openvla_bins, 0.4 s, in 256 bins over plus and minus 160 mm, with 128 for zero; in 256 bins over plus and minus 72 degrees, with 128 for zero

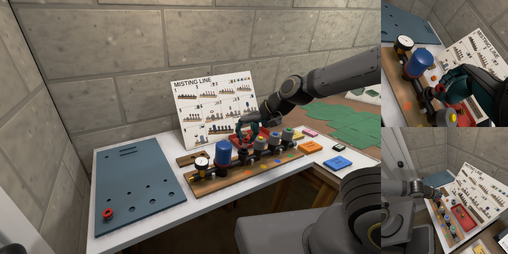R 186 41 584, 2 87 50, -69 -35 63, 18, tips 13 24 104, 20 55 105, 5 55 105. Camera 1283, -3 -87 -50

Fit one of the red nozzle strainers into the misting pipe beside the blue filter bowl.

128 129 129 128 128 128 10 128 127 128 128 129 128 128 128 128
